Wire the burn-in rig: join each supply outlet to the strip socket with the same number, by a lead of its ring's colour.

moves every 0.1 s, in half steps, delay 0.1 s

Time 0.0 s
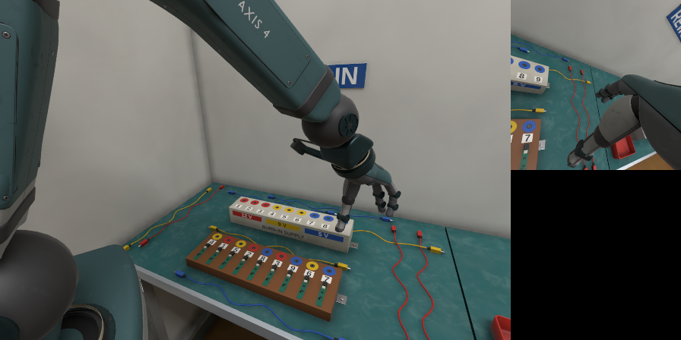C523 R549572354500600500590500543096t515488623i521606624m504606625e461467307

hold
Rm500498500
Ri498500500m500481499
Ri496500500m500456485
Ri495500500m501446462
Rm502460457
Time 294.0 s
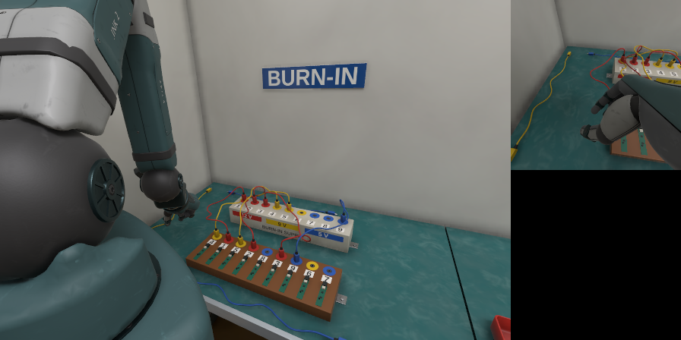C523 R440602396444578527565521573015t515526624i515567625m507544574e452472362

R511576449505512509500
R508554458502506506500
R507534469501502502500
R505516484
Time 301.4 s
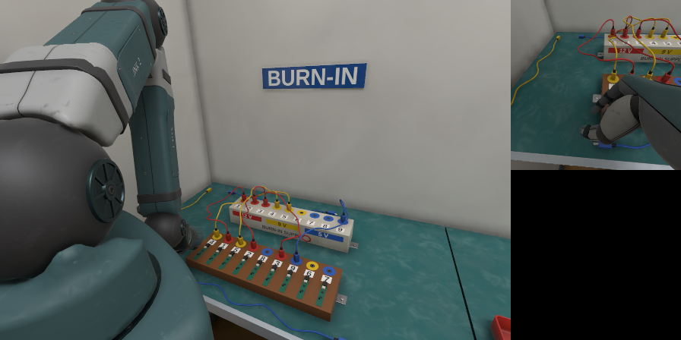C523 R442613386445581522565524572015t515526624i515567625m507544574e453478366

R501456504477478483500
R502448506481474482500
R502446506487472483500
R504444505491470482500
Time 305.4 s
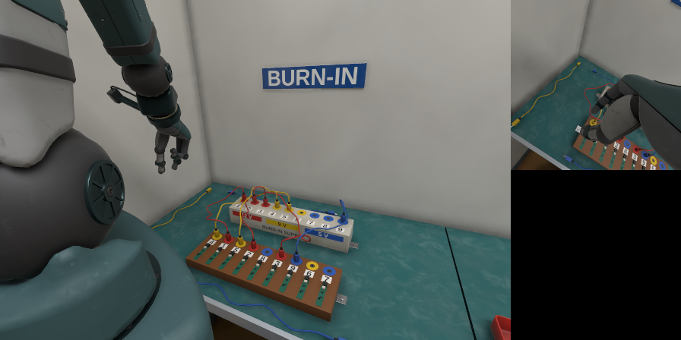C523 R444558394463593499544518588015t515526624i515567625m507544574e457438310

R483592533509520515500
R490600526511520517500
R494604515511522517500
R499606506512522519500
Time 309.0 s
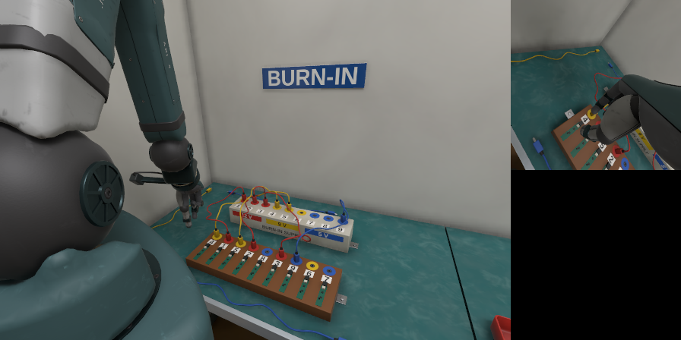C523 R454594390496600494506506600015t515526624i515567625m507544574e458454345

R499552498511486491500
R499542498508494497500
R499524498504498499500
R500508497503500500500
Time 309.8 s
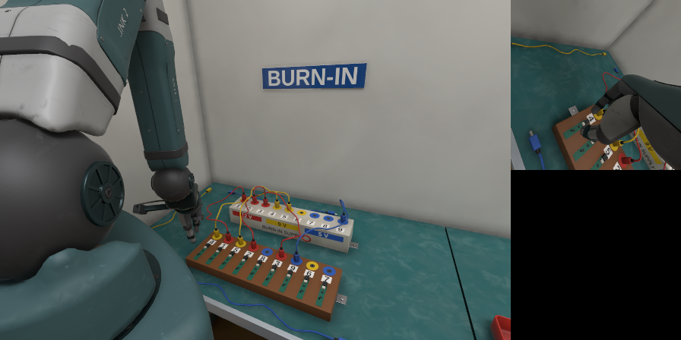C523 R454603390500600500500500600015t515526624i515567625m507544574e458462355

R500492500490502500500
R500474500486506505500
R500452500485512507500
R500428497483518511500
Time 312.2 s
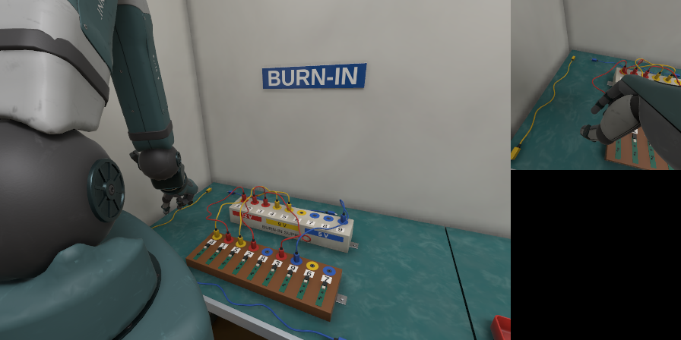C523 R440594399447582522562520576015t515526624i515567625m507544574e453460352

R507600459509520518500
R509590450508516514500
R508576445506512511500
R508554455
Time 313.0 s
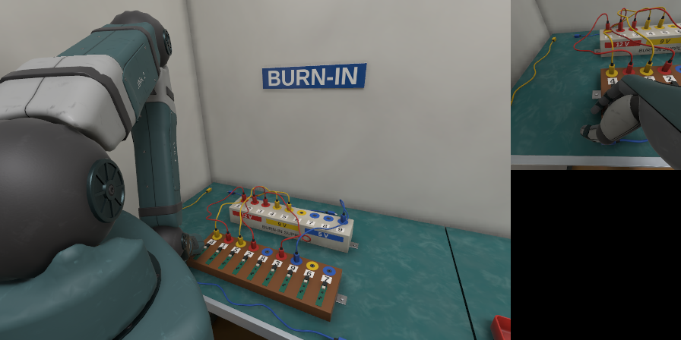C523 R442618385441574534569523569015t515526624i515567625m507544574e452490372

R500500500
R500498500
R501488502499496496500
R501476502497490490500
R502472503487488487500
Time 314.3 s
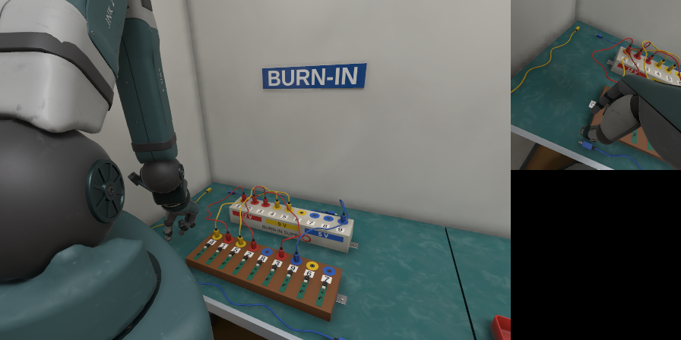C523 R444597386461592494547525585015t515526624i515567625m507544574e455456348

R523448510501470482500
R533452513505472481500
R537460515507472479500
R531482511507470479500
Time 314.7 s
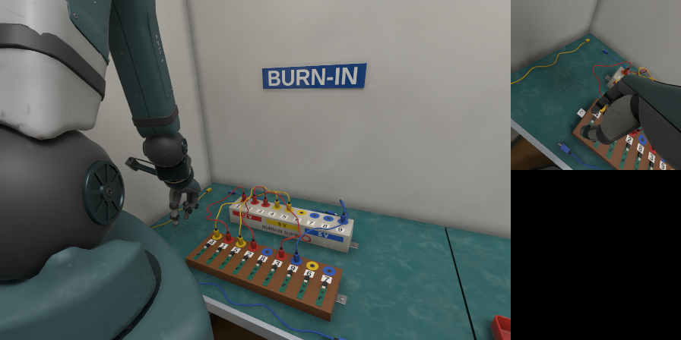C523 R450587389476597490531517594015t515526624i515567625m507544574e458449338

R523504507507470479500
R512524506508470481500
R504538502509470483500
R499550498512472483500
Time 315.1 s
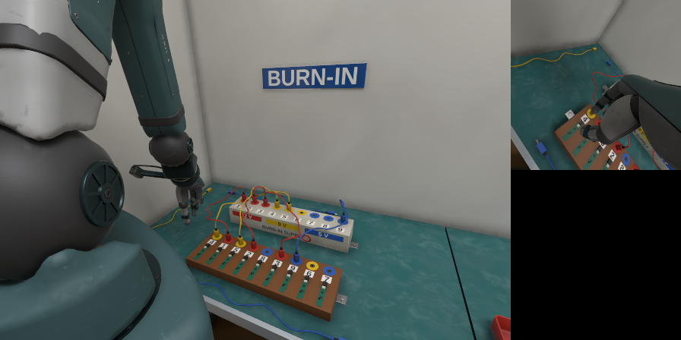C523 R454591390492599492511509599015t515526624i515567625m507544574e459452342

R499556498512476486500
R499552498511486491500
R499542498508494497500
R500524497504500499500
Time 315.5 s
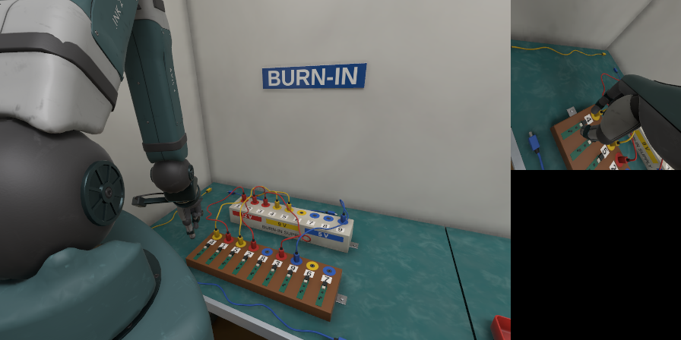C523 R454602390500600499499501600015t515526624i515567625m507544574e458461353

R500510497
hold
hold
R498496501496500501500
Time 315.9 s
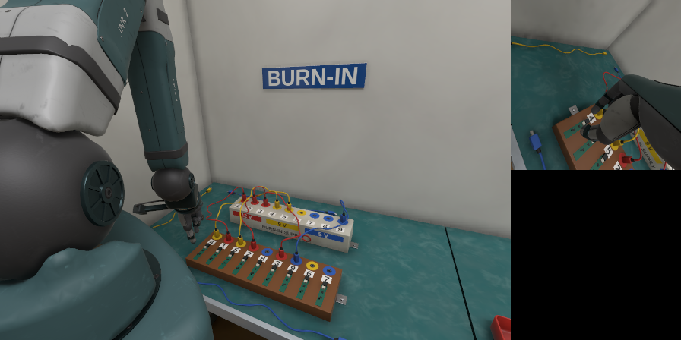C523 R454603390500600500500500600015t515526624i515567625m507544574e458462355

R500490503491502502500
R500474500488506504500
R502454499485512507500
R500428497483518511500
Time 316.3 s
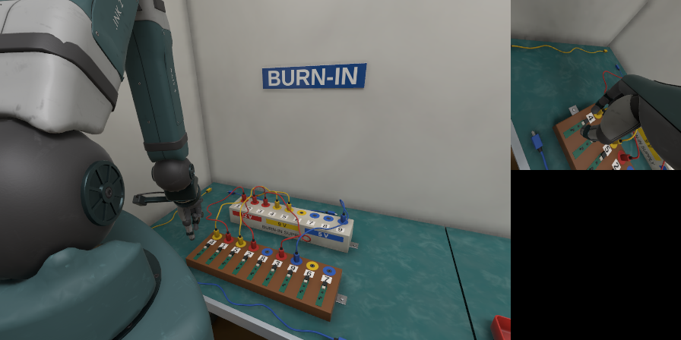C523 R454598390497600492504508600015t515526624i515567625m507544574e458456348

R500408497484522512500
R501398494485526514500
R499394493488528514500
R499392493493528513500
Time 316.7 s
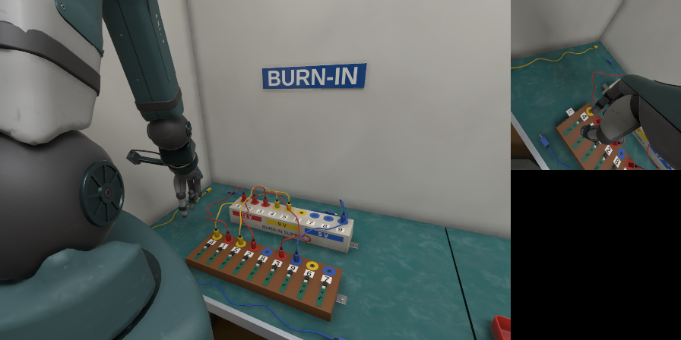C523 R453577388485597484521519596015t515526624i515567625m507544574e459443327

R499392493497528512500
R494402499503526513500
R486416508507524512500
R479446512509516511500
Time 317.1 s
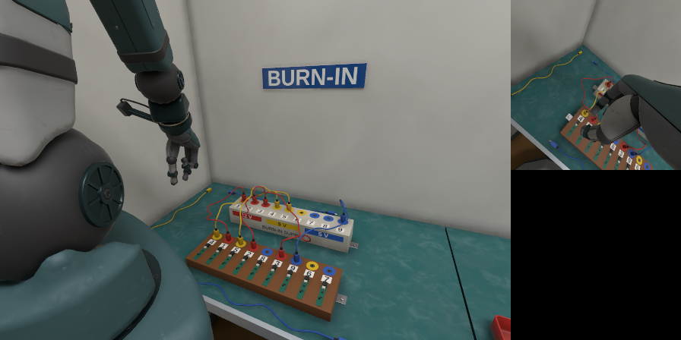C523 R452556388473596489537521591015t515526624i515567625m507544574e458437306

R473476514507510509500
R468502515507508509500
R468518520507508509500
R469546529507512512500
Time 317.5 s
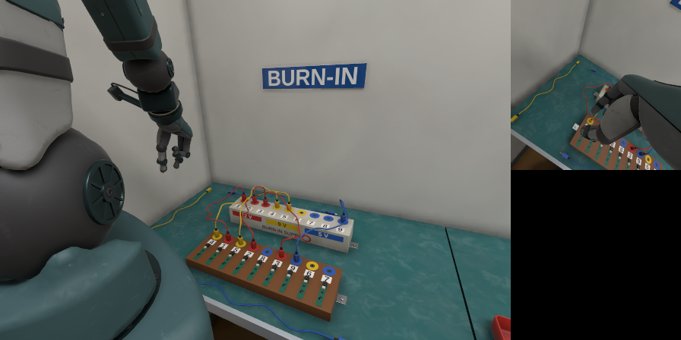C523 R445555392466594497542519589015t515526624i515567625m507544574e458437306

R474572535509516515500
R481592535511520517500
R488598527511522517500
R494604515511522517500
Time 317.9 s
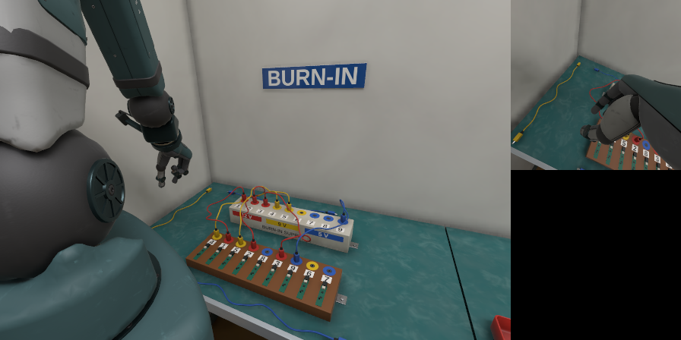C523 R441572399455589508551518584015t515526624i515567625m507544574e455443328

R498606507511522517500
R499608496512522519500
R502608483512522519500
R504604469509522518500
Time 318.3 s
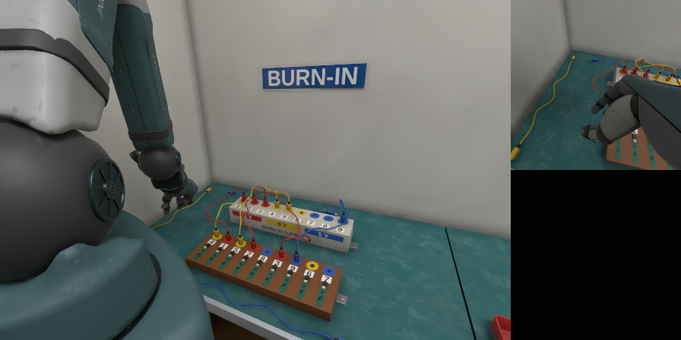C523 R440594399447582522562520576015t515526624i515567625m507544574e453460352

R507598459509520518500
R509590450508516514500
R511578446506512511500
R508556455
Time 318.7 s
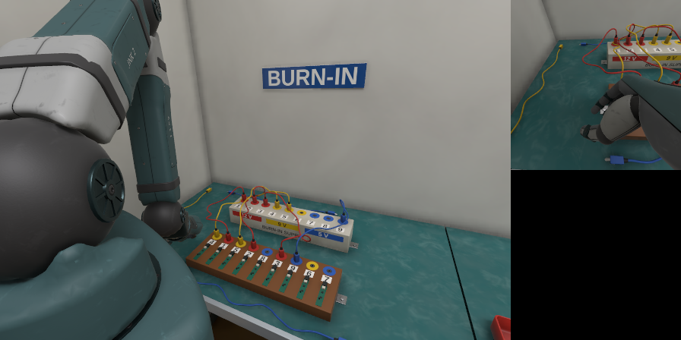C523 R441613390441574533568523570015t515526624i515567625m507544574e452483369

R505536468
R505516484
hold
R500500500
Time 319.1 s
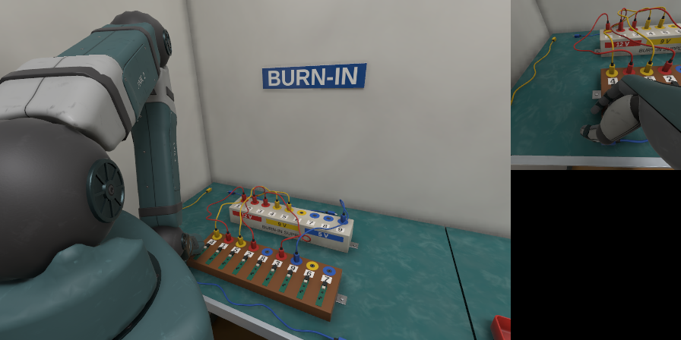C523 R442618386441574534569523569015t515526624i515567625m507544574e452490372

hold
hold
hold
R501486502499496496500
R501476502497490490500
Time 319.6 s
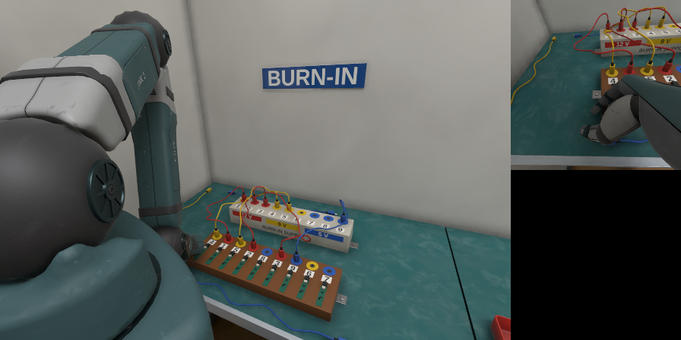C523 R442617386442574533568522570015t515526624i515567625m507544574e452489371

R502472503487488487500
R501470504475488487500
R499462506473484485500
R501456504477478483500
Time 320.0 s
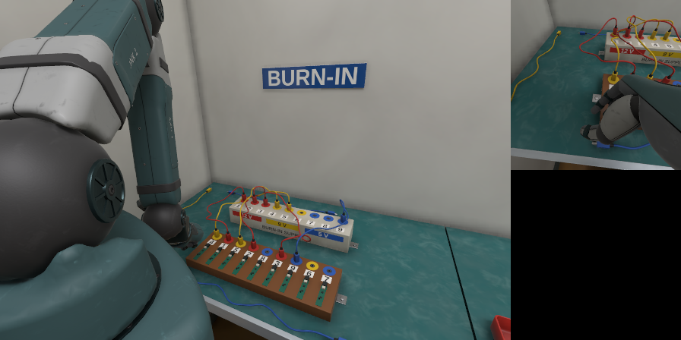C523 R442611386447583516563526573015t515526624i515567625m507544574e453474363

R502450506482474481500
R502446506485470481500
R504444505491470482500
R506444505495468481500
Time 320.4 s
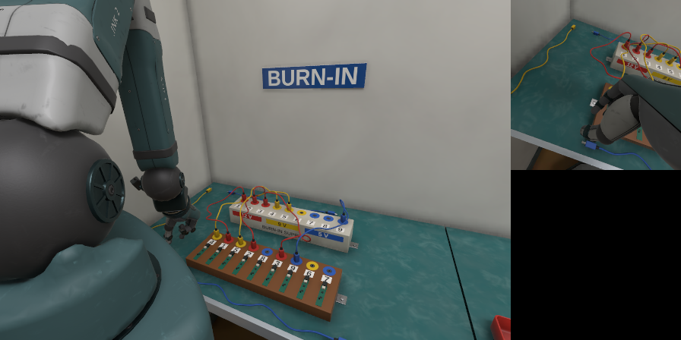C523 R443600386458591498551526582015t515526624i515567625m507544574e454459351

R513444507498468481500
R523446510501470482500
R533454513502472480500
R537464515505472481500
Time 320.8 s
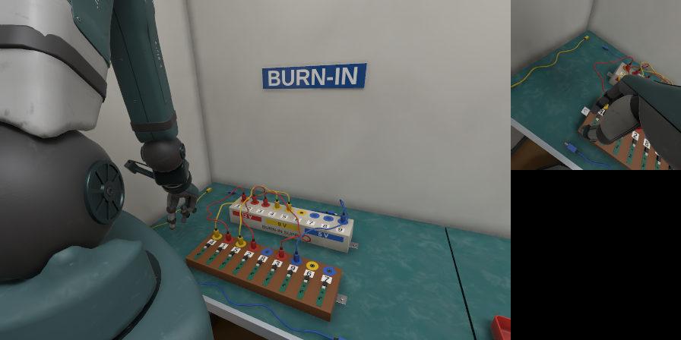C523 R448589388472596490535520592015t515526624i515567625m507544574e457450339

R531482511508472481500
R523502507508470481500
R512524503508470481500
R504540502509470483500
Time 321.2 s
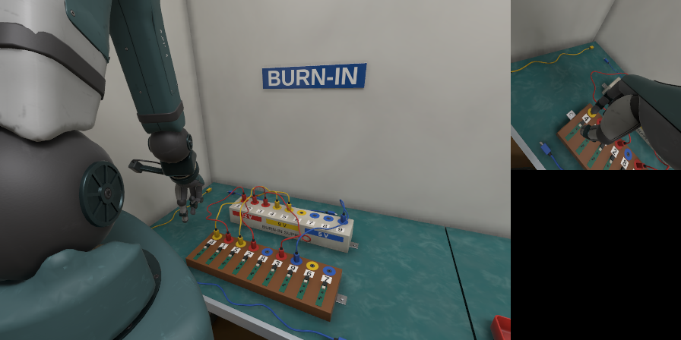C523 R454589390488599491516511598015t515526624i515567625m507544574e459450340

R500552500512472483500
R497556500513476485500
R498552497511486491500
R499542498508494497500
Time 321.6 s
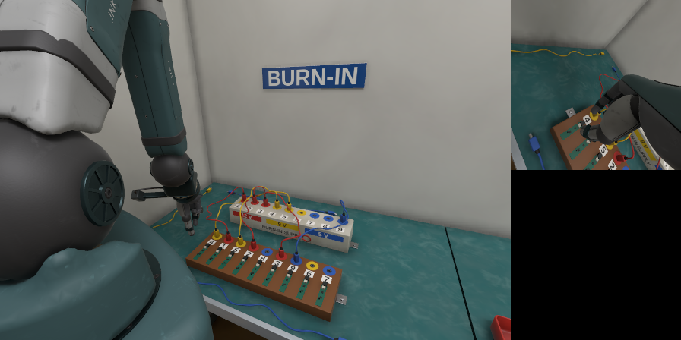C523 R454600390500600498500502600015t515526624i515567625m507544574e458459351

R499524498
hold
R502500499
R502500499
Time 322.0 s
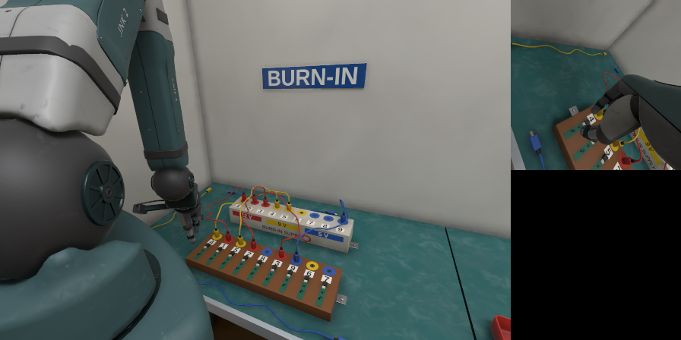C523 R454603390500600500500500600015t515526624i515567625m507544574e458462355

hold
hold
R500496500496500501500
R501490502491502502500
R500474500488506504500
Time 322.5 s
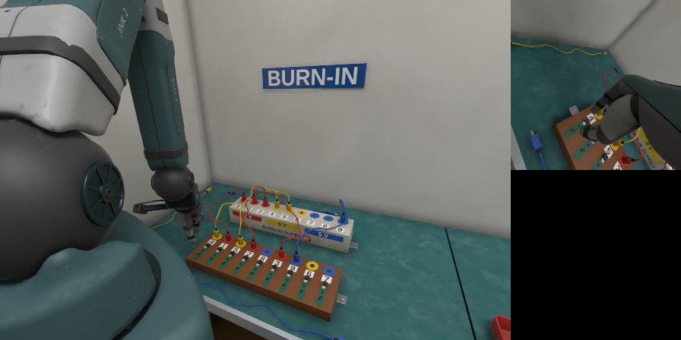C523 R454603390500600498500502600015t515526624i515567625m507544574e458461353

R500454500485512507500
R500428497483518511500
R500408497484522512500
R501398494485526514500
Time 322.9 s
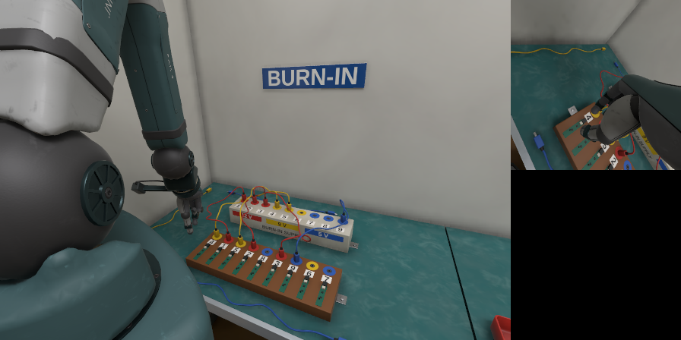C523 R454591389493599487509513599015t515526624i515567625m507544574e458449339

R499394493488528514500
R499392493493528513500
R499392493497528512500
R494402499503526513500
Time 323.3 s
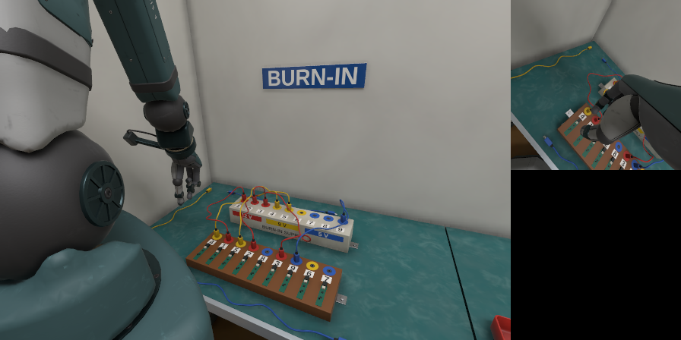C523 R453568388480597484527521594015t515526624i515567625m507544574e459439315

R488418507508524514500
R479448512509516511500
R473476511507510509500
R468500515507508509500
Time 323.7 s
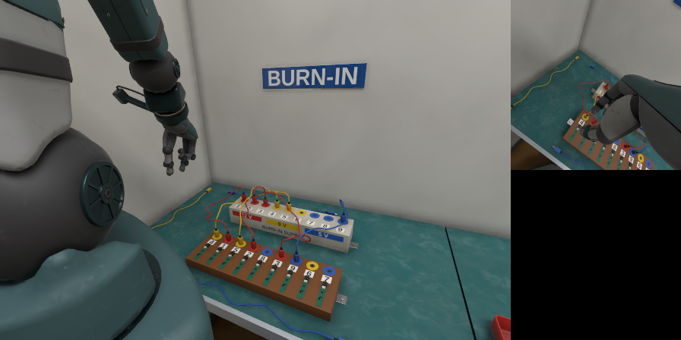C523 R450554389470595492539520590015t515526624i515567625m507544574e458436303

R466518521506508511500
R468546530507512512500
R474572538509516515500
R483590533511520517500
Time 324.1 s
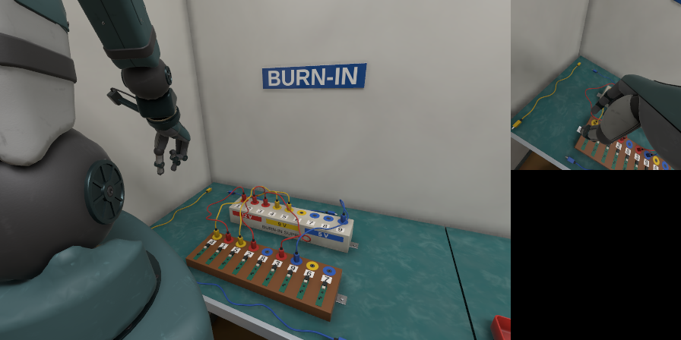C523 R443560395462592500545519588015t515526624i515567625m507544574e457439316

R490600526511522517500
R494604515511522517500
R498606507511522517500
R501608494512522519500
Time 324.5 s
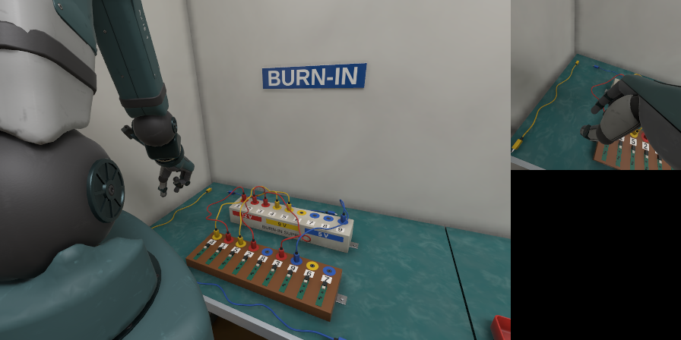C523 R440580400452587513555519581015t515526624i515567625m507544574e454450340

R502608483512522519500
R504604469510522520500
R505598458509520518500
R509588450507516515500
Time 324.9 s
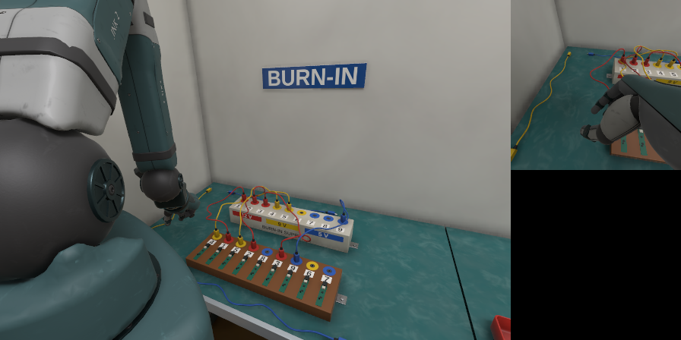C523 R440602396444578527565521573015t515526624i515567625m507544574e452472362

R510578447505512509500
R508556455504506505500
R507536469
R503516485
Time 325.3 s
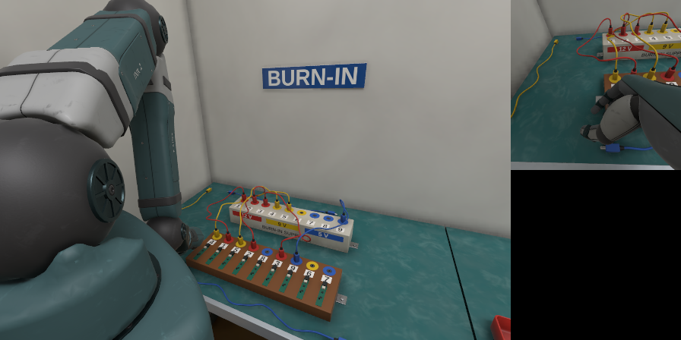C523 R441617387441574534569523569015t515526624i515567625m507544574e452490372

hold
R502500499
hold
R500498500
R500486503499496496500
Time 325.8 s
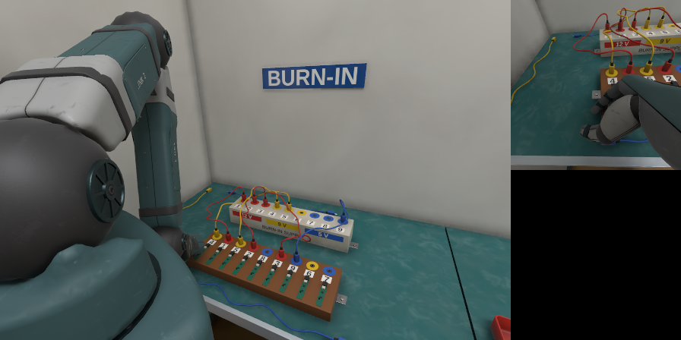C523 R442618386441574534569523569015t515526624i515567625m507544574e452490372

R501476502497490490500
R502472503487488487500
R501470504475486487500
R499464506472482484500
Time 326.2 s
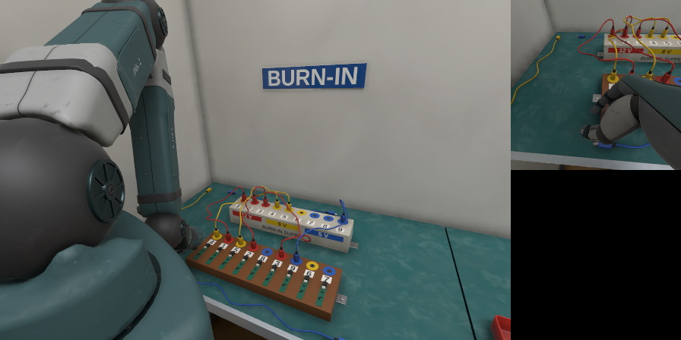C523 R442613386445581522565524572015t515526624i515567625m507544574e453478366

R499456506477478483500
R502448506481474482500
R502444506487472483500
R504444505491470482500
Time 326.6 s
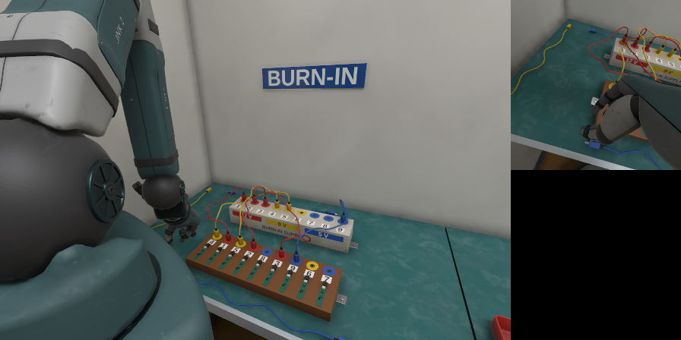C523 R443603386454589501555527579015t515526624i515567625m507544574e454462354

R506444505495468481500
R515444509498468481500
R523448510501470482500
R533454513502472480500
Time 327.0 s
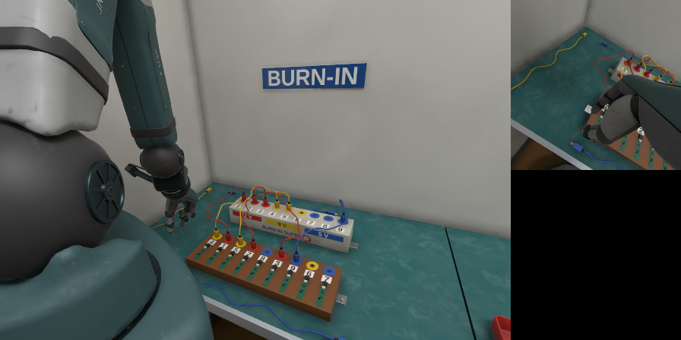C523 R446591387468594491539522590015t515526624i515567625m507544574e456451342

R537462512507472479500
R531482511508470481500
R522504508508470481500
R512524506508470481500
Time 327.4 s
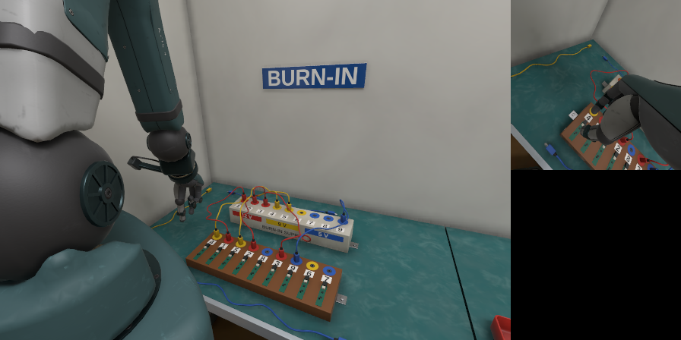C523 R453587390485598491521513597015t515526624i515567625m507544574e459449338

R504540502509470483500
R500550497511472484500
R499556498512476486500
R499552498511486491500
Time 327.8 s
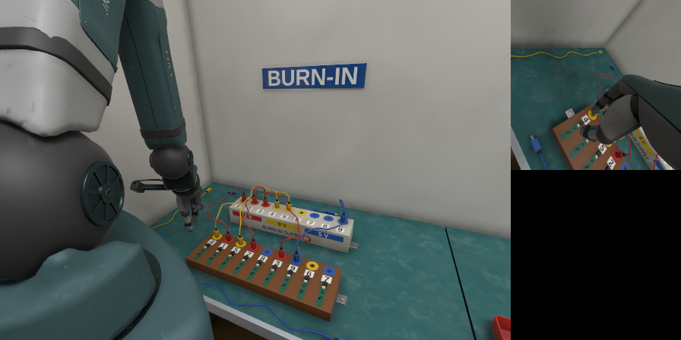C523 R454597390498600496502504600015t515526624i515567625m507544574e458457348

R499542498508494497500
R499524498504498499500
R499510498503500500500
hold
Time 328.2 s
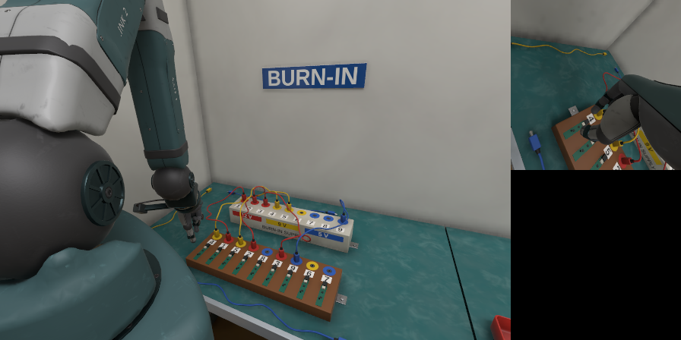C523 R454603390500600500499500600015t515526624i515567625m507544574e458462355

hold
R502498499
R502488499e500488497
R500472500e500472497
R500458500e500458497
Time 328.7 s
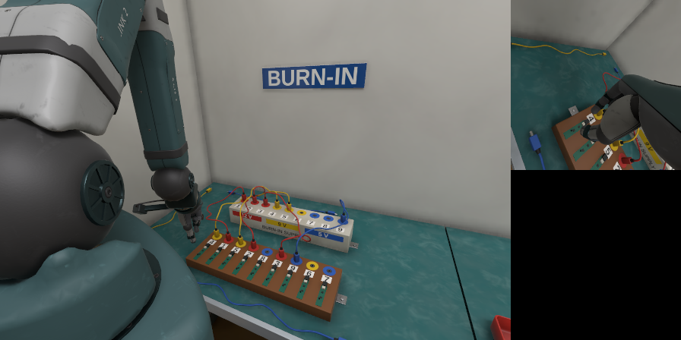C523 R454601390500600500500500600015t515526624i515567625m507544574e458460354

R500450500e501452494
R500452500e501452494
R500460500e500460500
R500474500e500474510
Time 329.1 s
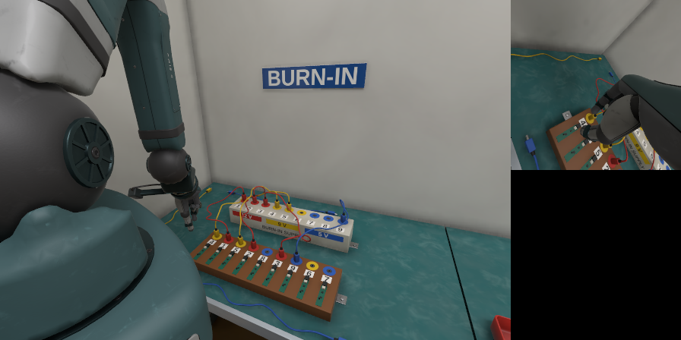C523 R454591390500600500500500600015t515526624i515567625m507544574e458450353

hold
hold
hold
hold
